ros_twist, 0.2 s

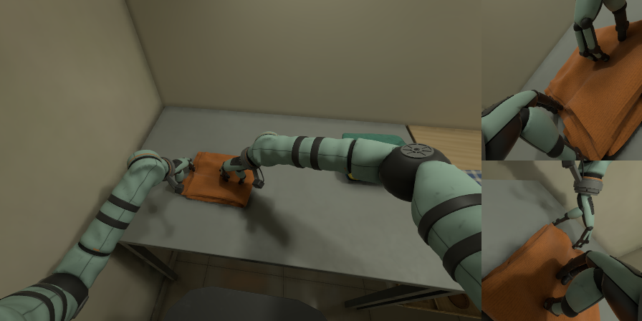R 491 94 20, 1 0 -100, 21 98 0, 32, tips 13 17 105, 18 62 105, 3 62 105. L 479 251 14, 1 0 -100, -98 19 0, 79, tips 13 7 104, 18 -83 106, 3 -87 105. Base. Head 8 46. Camera 119 12 596, 62 10 -78, 14 -99 -1

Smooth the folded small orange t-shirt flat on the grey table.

right_twist: {linear: {x: 0.004, y: 0.001, z: 0.015}, angular: {x: 0.00, y: 0.00, z: 0.00}}
right_gripper: {position: 0.032}
right_thumb: {thumb_x: 0.000, thumb_y: 0.000, thumb_z: 0.000}
right_index: {index_x: 0.000, index_y: 0.000, index_z: 0.000}
right_middle: {middle_x: 0.000, middle_y: 0.000, middle_z: 0.000}
left_twist: {linear: {x: 0.007, y: 0.004, z: 0.051}, angular: {x: 0.00, y: 0.01, z: -0.12}}
left_gripper: {position: 0.074}
left_thumb: {thumb_x: -0.005, thumb_y: -0.003, thumb_z: 0.001}
left_index: {index_x: 0.000, index_y: 0.013, index_z: 0.002}
left_middle: {middle_x: 0.000, middle_y: 0.007, middle_z: 0.000}
cmd_vel: {linear: {x: 0.000, y: 0.000}, angular: {z: 0.00}}
head: {pan: 0.00, tilt: 0.00}
